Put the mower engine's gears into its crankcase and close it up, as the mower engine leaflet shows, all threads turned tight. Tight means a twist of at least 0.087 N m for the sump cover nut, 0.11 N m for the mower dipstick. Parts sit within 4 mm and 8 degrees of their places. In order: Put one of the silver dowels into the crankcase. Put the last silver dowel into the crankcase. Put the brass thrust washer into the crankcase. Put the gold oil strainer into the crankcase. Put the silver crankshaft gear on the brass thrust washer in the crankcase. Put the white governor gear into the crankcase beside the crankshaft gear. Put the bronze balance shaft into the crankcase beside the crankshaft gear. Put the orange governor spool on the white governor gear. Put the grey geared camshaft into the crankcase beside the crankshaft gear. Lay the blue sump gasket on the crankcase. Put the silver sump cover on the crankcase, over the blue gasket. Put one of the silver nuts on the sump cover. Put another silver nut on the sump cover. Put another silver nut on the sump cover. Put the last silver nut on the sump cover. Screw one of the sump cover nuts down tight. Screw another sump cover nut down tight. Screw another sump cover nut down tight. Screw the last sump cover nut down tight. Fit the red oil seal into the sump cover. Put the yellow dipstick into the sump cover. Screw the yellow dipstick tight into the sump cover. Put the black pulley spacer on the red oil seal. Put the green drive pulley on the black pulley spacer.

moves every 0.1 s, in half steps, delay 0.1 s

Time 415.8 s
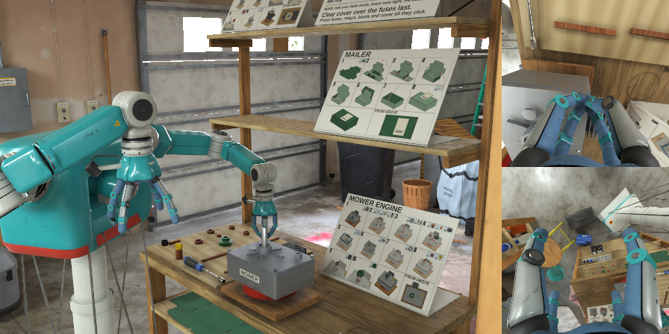C512 R445574494501600500532500595126t500427623i572500623m500572623r428500623e389550460 L510645660499600501507499600000t500505622i507500621m500493622r492500622e469575717

L502512502500612500500
L502512500502612500500
L502512500500612500500
L500512500500612502500
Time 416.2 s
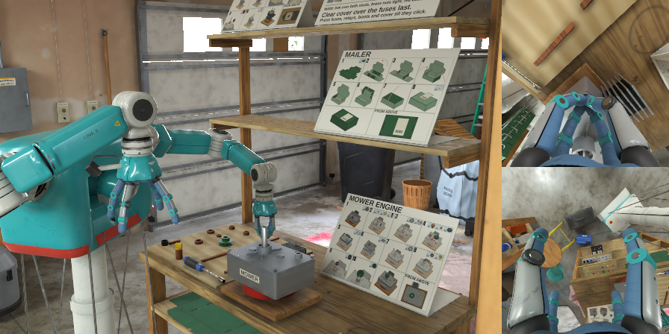C512 R445574494501600500532500595126t500427623i572500623m500572623r428500623e389550460 L510645660500600501579500562000t500505622i507500621m500493622r493500622e470574717

L500512500500610502500
L500512500500610500500
L500512500500612500500
L500512500500612500500
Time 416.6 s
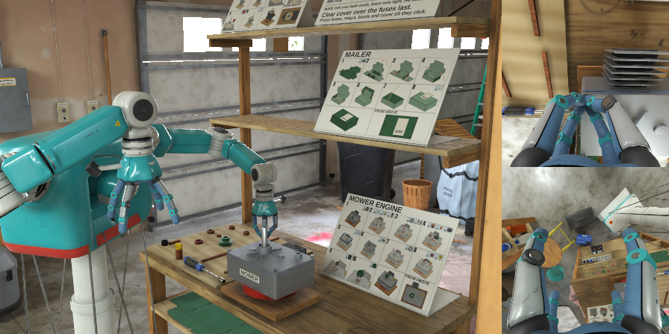C512 R445574494501600500532500595126t500427623i572500623m500572623r428500623e389550460 L510645660500600501599500484000t500505622i507500621m500493622r493500622e470573717

L500512500500612502500
L500512500500584502500
L500512500500538500500
L500512500500510500500
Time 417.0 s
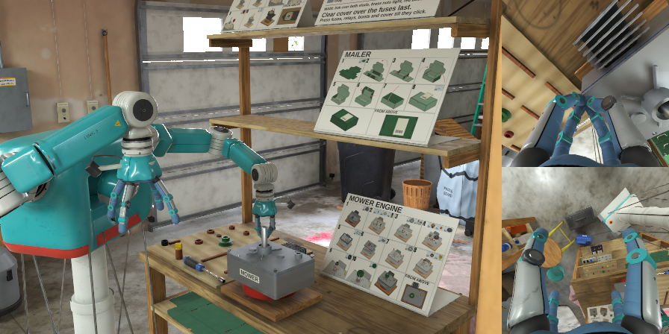C512 R445574494501600500532500595126t500427623i572500623m500572623r428500623e389550460 L510645660499600501567501426000t500505622i507500621m500493622r493500622e470572716

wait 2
Lt500493495i489500493m500512492r513500492
Lt500501499i498500498m500503497r503500497
Lt500509501i507500501m500493500r494500500
Lt500511501i509500501m500490501r491500501
